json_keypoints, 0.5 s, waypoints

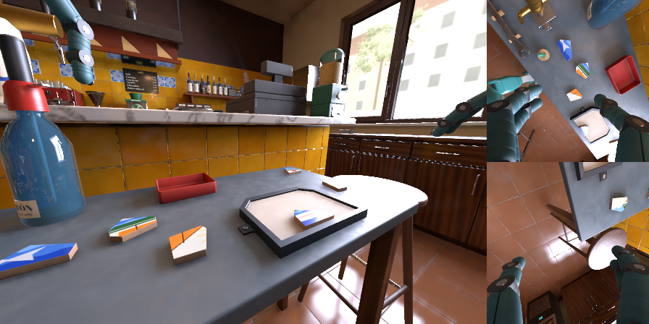R 441 -383 159, 41 -15 -90, 90 24 37, 126, tips 0 -75 146, 12 74 147, -12 74 147. L 364 215 252, 9 -1 -100, 99 -7 9, 79, tips 0 49 146, 12 -47 147, -12 -47 147. Base. Camera 192 2 187, 98 2 -21, 2 -100 0
{"right": {"points": [391.5, -365.0, 266.7, 375.5, -400.4, 131.7, 506.5, -365.3, 186.0], "thumb": [0.0, -74.9, 145.6], "index": [11.5, 73.6, 146.7], "middle": [-11.5, 73.7, 146.7]}, "left": {"points": [352.7, 216.7, 371.5, 413.0, 211.5, 256.6, 314.7, 218.8, 247.4], "thumb": [0.0, 49.2, 145.9], "index": [11.5, -46.7, 146.7], "middle": [-11.5, -47.0, 146.9]}, "base": [0.0, 0.0, 0.000]}

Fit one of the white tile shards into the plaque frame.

{"right": {"points": [390.9, -364.6, 267.0, 374.8, -400.3, 132.0, 505.9, -365.1, 186.2], "middle": [-11.5, 73.6, 146.8]}, "left": {"points": [328.3, 341.0, 371.1, 380.3, 354.8, 252.9, 284.1, 330.6, 249.4], "thumb": [0.0, 48.9, 145.9], "index": [11.5, -47.1, 146.7], "middle": [-11.5, -47.3, 146.9]}, "base": [-0.1, 0.0, 0.000]}
